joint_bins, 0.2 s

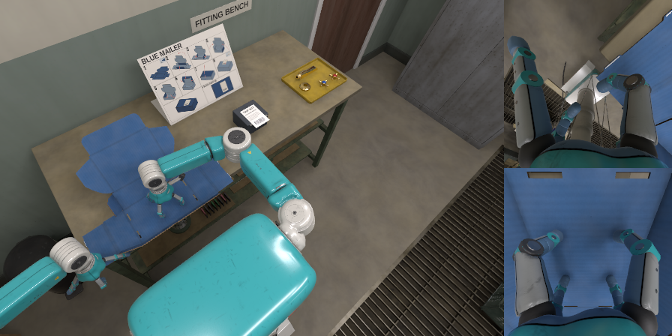R joints 88 27 -73 90 88 -89 -55, 443 -21 855, 0 0 -100, -71 71 0, 93, tips 0 -53 123, 53 0 123, 0 53 123, -53 0 123. L joints 87 76 -84 132 -89 80 74, 349 277 863, 0 7 -100, 100 0 0, 36, tips 0 25 112, 92 0 112, 0 -24 111, -96 0 108. Torso joints 354. Base. Camera -70 19 1820, 39 -35 -85, -63 -78 3

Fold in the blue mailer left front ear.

128 128 128 128 128 128 128 187 128 128 128 128 128 128 128 128 128 128 128 128 132 120 131 113 134 132 121 73 128 128 128 128 128 128 128 128 128 128 128 128 128 128 128 128
